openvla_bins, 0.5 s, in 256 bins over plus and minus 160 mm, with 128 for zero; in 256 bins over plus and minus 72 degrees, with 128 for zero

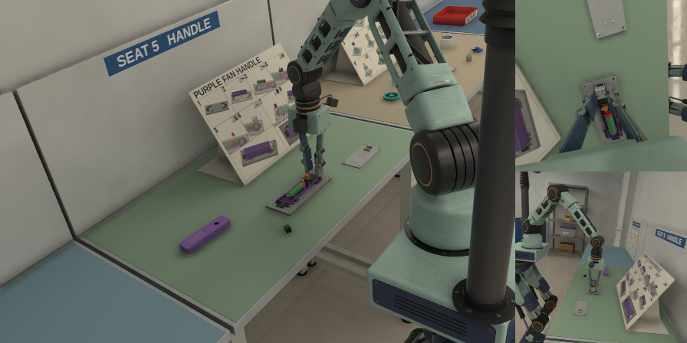R 154 -12 1429, 14 85 51, 76 24 -61, 22. Base. Camera 785, -14 -85 -51

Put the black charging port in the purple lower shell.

126 121 122 128 128 128 67 128 128 128
